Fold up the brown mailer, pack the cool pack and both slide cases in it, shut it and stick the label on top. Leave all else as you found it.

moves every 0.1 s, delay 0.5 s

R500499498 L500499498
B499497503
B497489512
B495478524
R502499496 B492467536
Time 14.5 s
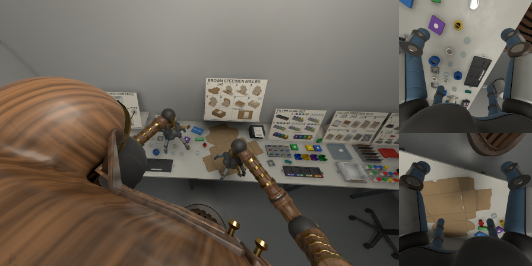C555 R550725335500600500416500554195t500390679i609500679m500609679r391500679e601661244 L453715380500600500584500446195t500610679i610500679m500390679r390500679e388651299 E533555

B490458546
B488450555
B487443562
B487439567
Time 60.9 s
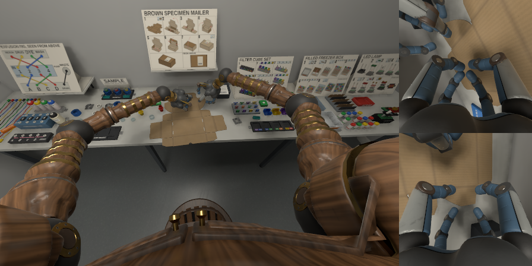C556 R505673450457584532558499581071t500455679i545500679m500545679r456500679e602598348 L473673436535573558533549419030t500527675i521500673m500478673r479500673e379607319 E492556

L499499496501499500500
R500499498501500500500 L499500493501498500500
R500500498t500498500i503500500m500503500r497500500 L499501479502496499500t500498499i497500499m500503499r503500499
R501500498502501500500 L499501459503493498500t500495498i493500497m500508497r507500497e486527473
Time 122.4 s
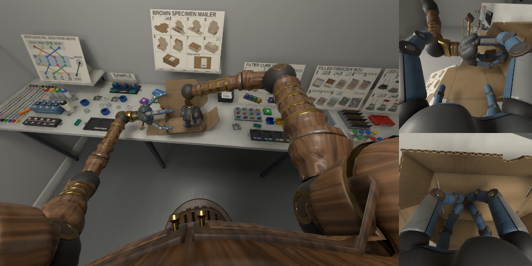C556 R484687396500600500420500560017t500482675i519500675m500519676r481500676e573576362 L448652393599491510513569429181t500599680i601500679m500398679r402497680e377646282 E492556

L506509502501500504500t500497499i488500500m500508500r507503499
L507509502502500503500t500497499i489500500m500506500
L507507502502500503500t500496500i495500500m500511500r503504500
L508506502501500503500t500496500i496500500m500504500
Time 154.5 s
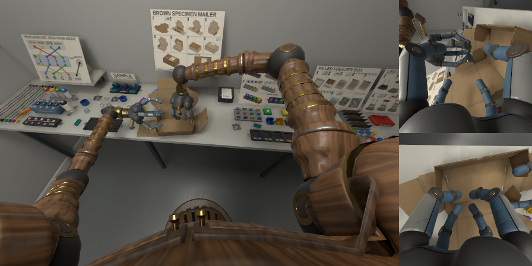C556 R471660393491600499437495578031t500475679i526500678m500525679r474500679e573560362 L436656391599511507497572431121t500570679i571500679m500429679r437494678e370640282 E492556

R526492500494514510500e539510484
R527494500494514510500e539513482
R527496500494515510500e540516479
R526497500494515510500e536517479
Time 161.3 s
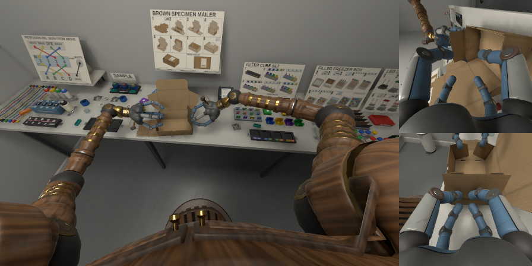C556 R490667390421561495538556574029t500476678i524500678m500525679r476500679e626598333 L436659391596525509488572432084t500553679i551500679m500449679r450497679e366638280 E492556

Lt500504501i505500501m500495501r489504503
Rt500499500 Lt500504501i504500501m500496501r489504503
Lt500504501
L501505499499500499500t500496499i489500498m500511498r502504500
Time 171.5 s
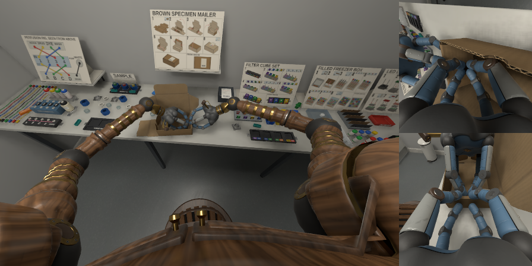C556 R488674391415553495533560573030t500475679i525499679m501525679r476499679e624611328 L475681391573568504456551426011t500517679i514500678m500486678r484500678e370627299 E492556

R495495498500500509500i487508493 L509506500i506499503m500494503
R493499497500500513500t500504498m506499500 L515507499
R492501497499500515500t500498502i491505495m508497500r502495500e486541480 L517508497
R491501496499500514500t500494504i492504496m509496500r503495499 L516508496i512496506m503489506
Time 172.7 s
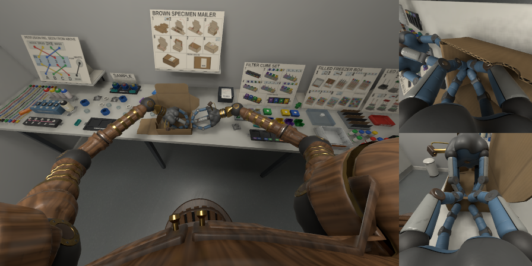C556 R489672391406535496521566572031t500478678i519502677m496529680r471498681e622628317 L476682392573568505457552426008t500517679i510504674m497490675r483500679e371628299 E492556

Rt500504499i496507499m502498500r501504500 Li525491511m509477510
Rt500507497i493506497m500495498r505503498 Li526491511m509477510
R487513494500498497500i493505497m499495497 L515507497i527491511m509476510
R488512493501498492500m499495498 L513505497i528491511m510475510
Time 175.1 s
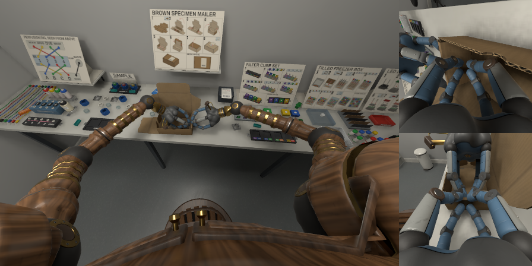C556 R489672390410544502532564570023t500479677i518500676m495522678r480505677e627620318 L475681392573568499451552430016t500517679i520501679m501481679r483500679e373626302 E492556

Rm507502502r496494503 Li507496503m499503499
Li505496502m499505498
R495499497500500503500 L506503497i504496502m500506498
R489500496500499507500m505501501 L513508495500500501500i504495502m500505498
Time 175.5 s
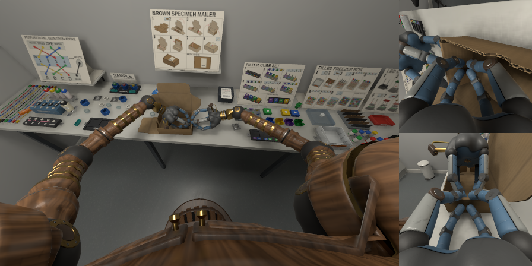C556 R490672390407536502527566570027t500476678i524500679m496523678r478503677e625628313 L475681393574567499452553430018t500517679i521501681m501479680r483500679e373626302 E492556

R484502495500499510500m505500500r497496501 L520512494500501502500i504495502m499504498
R483508494500499506500 L519512494
R484514495500499501500m504499500 Li514494507m503495503
R485516495500498499500r495499503e488505507 L511508496i519493510m505491506
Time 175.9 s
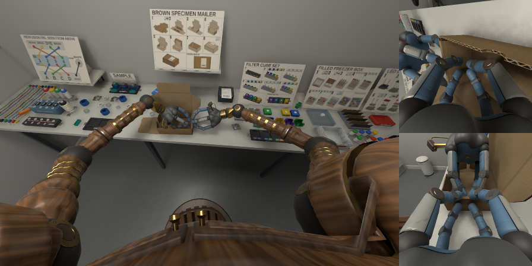C556 R490672390408538503529565570029t500476679i524500679m501525680r475499680e626626314 L475680393574567500452553430020t500517679i522501682m501477682r483500679e372626301 E492556

R485517494500498499500r493501504e489505507 L510506496i521493511m506489507
R485517494i498503499m499505503r492501504 L510506497499500500500i523492511m506487507
Rt500504499i497505499m499507504r492502504 Li525492512m507486508
Rt500506499m498508505r492503505 Li527492512m507485508
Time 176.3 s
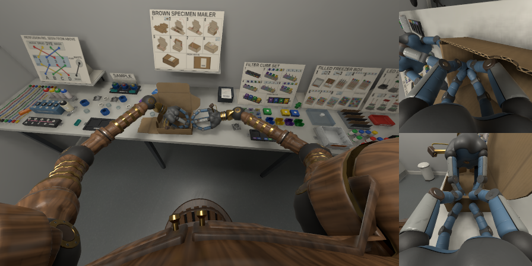C556 R489674391405531503524567570028t500476679i524500679m503524678r477497678e622633310 L477682393573568499451552430007t500517679i508502674m496491674r483500679e373627303 E492556

Rt500507499i496507499m497509505r492504505 Li528492512m508483509
R485515493501499496500t500508498m496509505r492505504 Li530492512m508482509
R485514493501499492500t500509498i495508498m495509505r492506504 L510504496i532492513m507480510
R485513493501499488500i494509498m494509505r493506504 L508502496i533493513m507479510
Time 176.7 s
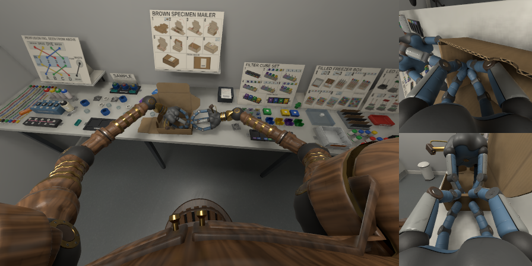C556 R489675392405531502524567570028t500472679i526496679m506520676r478494677e621634311 L477682393573569500451552430007t500517679i508501674m497490674r483501679e374627303 E492556

R485513494501499486500t500510497i494510498m494509504r495504502 L506501496i534493513m507478510
R486514494500499486500i494510498m495508503r501501499 L505499497i534494512m506478509e501497503
R488515495500499485500t500509498i494509498r505499497 L504498497i534495511m506478508
R489516496501499486500i494508498m499502501r506498497 L504498497i533495510
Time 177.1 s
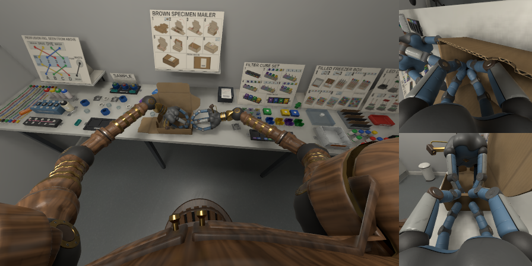C556 R489675392405531502523568570030t500472680i526496680m504521678r476496679e621634312 L476682393573569500451552430008t500517679i510500675m499490675r483500679e374627303 E492556

R490517496501500490500i494508498m502496498 Li530496509
Ri494507498m503494497 Li527496509
Rm503493496 Li525497508m503488505
R492519496500499496500t500507497i495507499m503494497 L508500498i523497508
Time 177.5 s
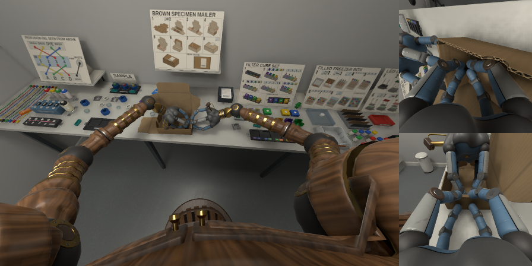C556 R489674391410543502532564570033t500476679i526499679m498528681r470502682e625622319 L475682393572569500451551430012t500517679i515498678m501485679r483500679e373626303 E492556

Ri495507500m502495498r502499499 Li522498507m502490504
Rm502495499 Li521498507m501491504
R493517495 Li520498507m501492503
R493512494500500498500t500508497i496508500m503495499 L508500497500502500500i519499507m500493503
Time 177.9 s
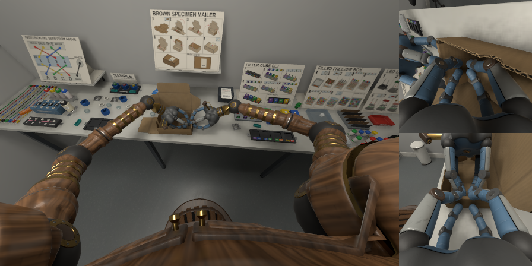C556 R489674391414552502538560570033t500476680i524500678m498529681r475501679e627613325 L474682393572569500451551430019t500517679i521498681m503478681r483500679e372626303 E492556

R494505494500500500500e498501502 Li518499507m500494503
R495499494500500502500t500508497i496508499m503495498e499503499 L508500497500502500500i518499506m500495502
R495495495500501504500 L509501497500502500500i517499506m499495502
R494496496500500508500m504492496r500498500 L514503496500502500500i516499506m499496502
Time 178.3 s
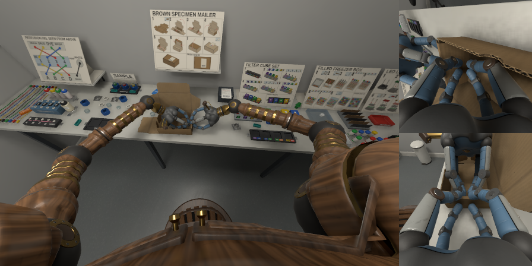C556 R488674391415552502538560570030t500475679i524499678m499525679r475500679e626612325 L474682393572569500451551430019t500517679i521498681m503479681r483500679e372626303 E492556

R492499496501499512500t500502499m505490496 L517506496i515498506m499496502
R490502496501499515500t500496501i498502499m507489495r503495499 L518508496i516497506m500495502
R488502497501499515500t500494502i499501499r504494500 L519511496i517495506
R487501497500499513500t500494502m507489496r504493500 L518512496
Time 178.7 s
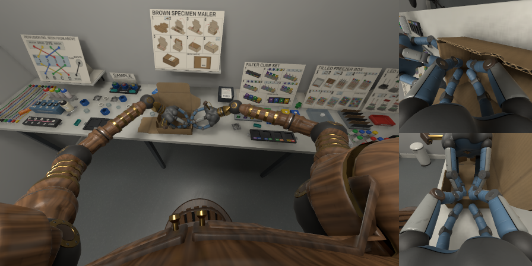C556 R489672390414550503538561570030t500478678i523502679m498528681r476501679e628612323 L475681392572569498450551431018t500517679i521499681m502480681r483500679e372625302 E492556

R486500497500500511500i498500498m507491497r504493500 L517510495i520492509m504490505
Ri498499499m508494499r503492501 L514508495i522491510m504488506
R489500497i498498499m506499501 Li523491510m505488506
R490504497500500501500m506503503r502493501 Li524490510m505490505
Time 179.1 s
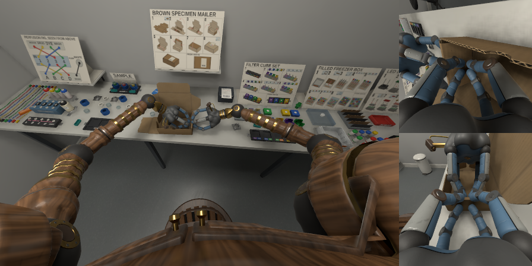C556 R489672390408539505531565570025t500482677i522505679m497527679r474504679e627625314 L476681392573568497449552431014t500517679i517503679m498484679r483500679e374625303 E492556

R491510497500500499500i499499499m505507505r500495501 Lm505491504
R491513497m504511506r499496501 Li526489510m506491504
R491514498500500499500m503514508r497498502e491503506 Li527488510
R490517497m502517509 L510498497i528487510m507491504
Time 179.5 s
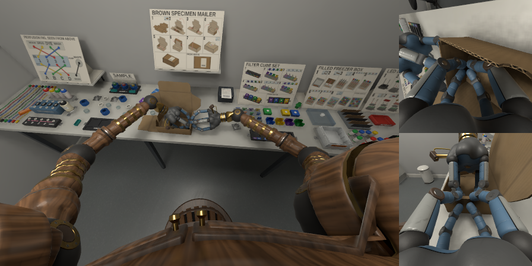C556 R488673389404528504523568570019t500476679i523503679m500515674r477501678e622636307 L478683392572569497449551431012t500517679i513504677m498485678r483500679e375626303 E492556

R490518496500499497500t500504499i498505500m501519510r496501502 L509498497i529486510
R489518495500499497500m501522510r496501501 Li530485510m508490504
Rt500508498m500523510r498504500 Lm508490504
Rt500510497m499525510 Li531484510m508490504
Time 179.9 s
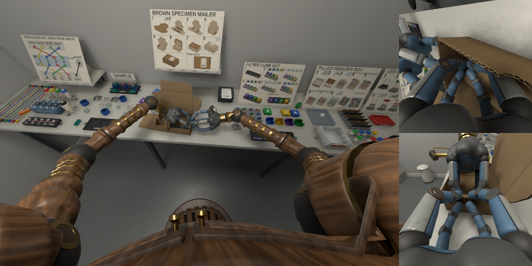C556 R489674390404528505523567570017t500474679i524498678m503511672r480496678e621637307 L478684392572569497448551431013t500517679i513504677m497484679r483500679e375627304 E492556

Rt500511496i496509499m499526510r500503499 Li532484510m509490504
R488514494501499495500t500512495i496510499m499527510 L510497497i532483510
R488510494501501493500t500514495m499527511r500501500 L509496497500503498500i533482510
R487504493501504491500t500514495i496511499m499527511 L508495496500505498500i533482510m509490503
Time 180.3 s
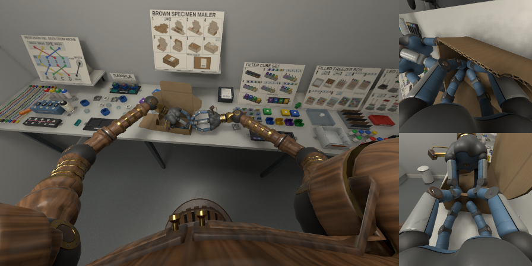C556 R489676391404527504522569569024t500470681i525494679m503513674r476496680e620638307 L478685392572570497448551431013t500517679i513503677m498484679r483500679e375627304 E492556

R487500492501505491500t500515494i495512498m499526510 L508495496500506499500i534482510
R488497493501505492500i495511498 L507495496499507499500m510491503
R488494494500504493500i495509498 L507495496499507499500i534484510
R489493495500502495500m500518507 L507495495500505499500i533486509m509493503
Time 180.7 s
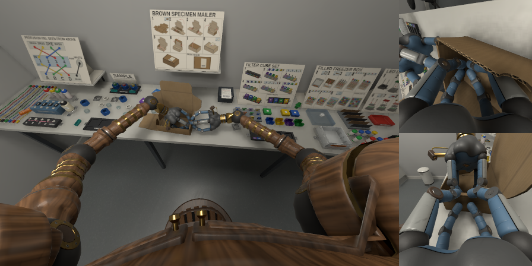C556 R489675391404526505522569569029t500470681i525494679m501519675r476499679e621638307 L478685393572570497448551431013t500517679i514503677m499483679r483500679e375627304 E492556

R491495498500498498500t500503499i495504498m501510505 L508496495500500499500i532488509m507493503
R493498501500493500500t500499500i495503497m503502502r501495500 L509498495500495499500m505494503e498502497
R493500502500491501500t500497501m504497500r501494500 L509499495500493499500i529490508m503495503
R492500502500491502500t500496501i496501497m505493498r502493500 L509498496500492499500i529491508m502495503
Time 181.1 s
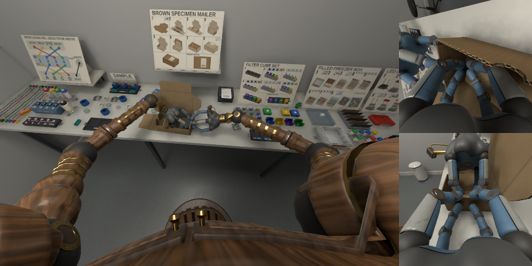C556 R488673389408536513535566566030t500479678i525503680m500529680r476501679e628628309 L477684392571569492443551436015t500517679i516498679m500481679r483500679e377625307 E492556

R492500503500491503500t500495502m505489497r502492500 L509499496500491499500i528491508
R492500502500491503500t500495503i496500498m506486496 L508499496500492500500i527492507m501496502
Rt500496502i496499498m506484495r502493501 Li526493507m500496502
Rt500497501i496498498m507482493 L509500497m499496502
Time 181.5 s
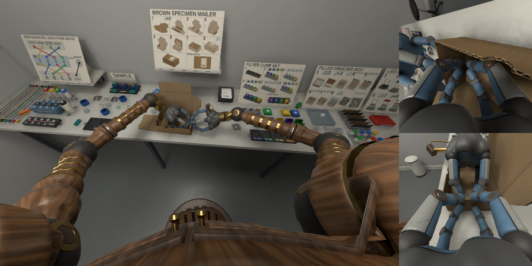C556 R488671388410542512538564566038t500485675i524507679m497542686r475504679e631619314 L477683391572569491443551435016t500517679i519496680m504481679r483500679e376624306 E492556

Ri496499498m507480492r503494500 Li524493507m498496501
Rm506482492 Li524493507m497496501
R491498496500500501500i496499498m505485494 L507501497t500503500i526493507m497494501r498500500
R494494495500500494500e502476517 L501502496i526493507m497494501
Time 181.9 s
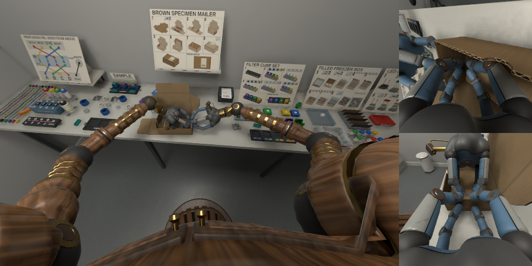C556 R489672390409542500530564571041t500479678i524504679m497539685r475501678e626622317 L477683391572569500452551429015t500517679i520497680m505482680r483500679e373627301 E492556

R498491495501499487500r504495499e505452530 L494502495t500503500i526494507m498494501r497500500
R497489497504496485500m503496498r505497499e500447534 L488499496500499502500i522495505m499500499r497500500
R496488499507493486500i500501500m503499500e493452532 L482494497500499504500t500504501r496500500
R496486501509491487500i503500501m502502501r500504500 L479483499500500506500t500505501i508498501
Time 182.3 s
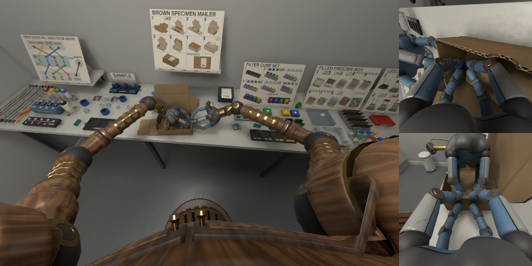C556 R489672390409542499529564571029t500476679i524501679m501525679r475499679e625622317 L477682391573569501452551429016t500517679i520499680m503481680r483500679e373627301 E492556

R496486501509490487500i503500502m499505502r498505500 L477475500500500507500i495503497m500500499r497500500e485475506
R496486501509489486500m497507503 L476472500500499507500i483506494e484474506
R495486501509489486500m497506502 L474473500499499506500t500502500i483506495m500498500r497500501e486477503
R493486501509490487500 L473474499497498504500i488503496m500498500r498500500e488480501
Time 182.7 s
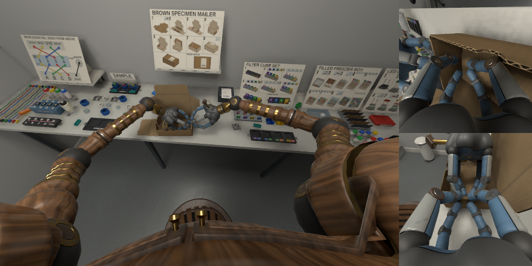C556 R489670388417556498537557574020t500476679i521500677m502516675r477495679e627605327 L474683390572569501452551428023t500518678i536495684m500476680r481500678e371627299 E492556

R493488502509490487500m499502501r499500500 L472476499496496503500t500503500i496501498m500497500r497500500e488482499
R493490502510490487500 L473478498496495502500t500502500e488484497
R493492501509489487500 L472479499496495502500t500503500i502501500m500497500r497500500e489485497
R493495500508487489500 L470481499496495502500e490486497
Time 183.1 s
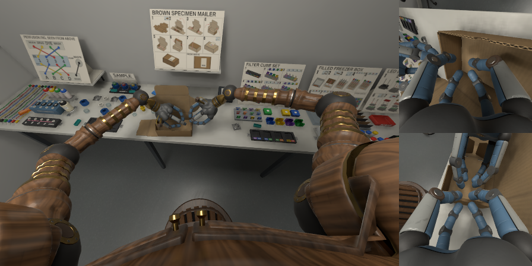C556 R488664389431572495534539585024t500476679i523500679m502520677r477500679e622585339 L464674390565576502448546428026t500523679i537496683m500477679r477500679e364617300 E492556

R493498501507485491500 L469486499496495502500t500502500i503500500m500497500r497500500e490487496
R492499501506484493500 L468492499495495503500
R492498501506484493500 L468497498495494502500t500502500i503500500m500497500r497500500
R492499500506483493500 L467500498495492502500t500502500
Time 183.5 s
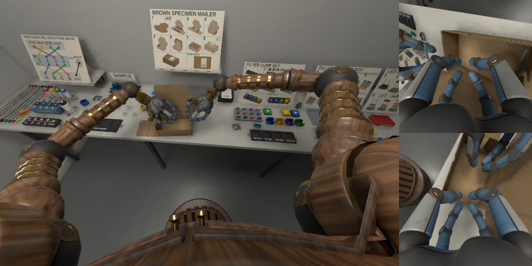C556 R486660390447585497526520594028t500476679i524500679m500524679r476500679e612568348 L452664390561579501450540423032t500526679i526499679m500474679r474500679e358610298 E492556

R490499499506483494500i501500500e474495510 L466501499494492502500t500503500i503500500m500497500r497500500e493493494
R489499500506483494500e473494509 L465501499494492502500i502500500e494492496
R489498501506483494500e472496509 L465502500495492502500t500503500i503500500m500497500r497500500e495494496
R489499500506484494500e472497508 L466503499494492502500i502500500e496495497
